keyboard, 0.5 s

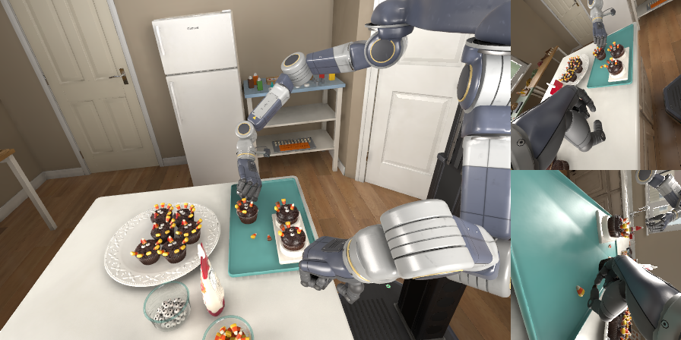R -95 560 733, -48 82 -31, 55 0 -84, 1, tips 18 34 106, 18 57 108, 6 44 68, -10 42 60, -21 40 55. L 90 428 303, -1 100 0, 62 0 -78, 9, tips 18 -30 106, 18 -65 108, 7 -43 74, -10 -40 66, -22 -39 59. Base. Camera 575, -5 52 86, 100 10 0

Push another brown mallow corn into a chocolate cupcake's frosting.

R> d9 r68 s13 e2 l1 x1
